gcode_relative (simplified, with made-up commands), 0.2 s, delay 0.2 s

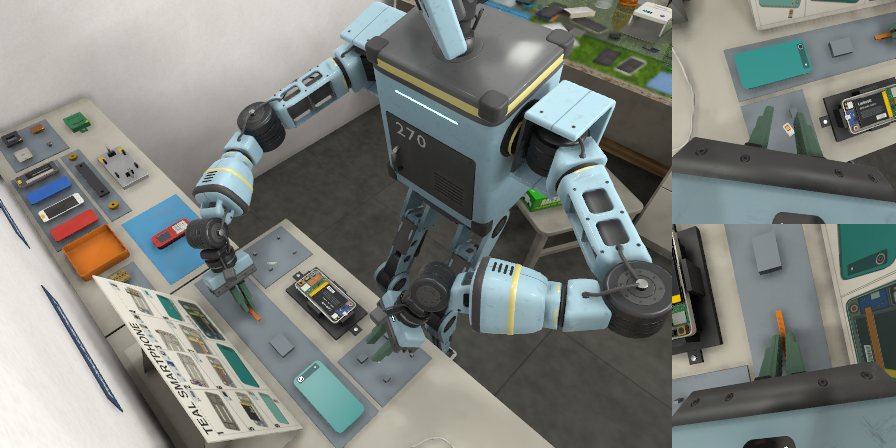R 595 -102 879, 0 45 -89, 100 0 0, 7. L 479 214 955, 45 -23 -86, -47 -88 -1, 30. Base. Camera 810 514 1845, -42 -51 -75, -74 67 -4

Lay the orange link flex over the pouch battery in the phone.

T1 G91 G1 X-18.1 Y14.9 Z18.2 A0.0 B0.0 C0.0 S4.4
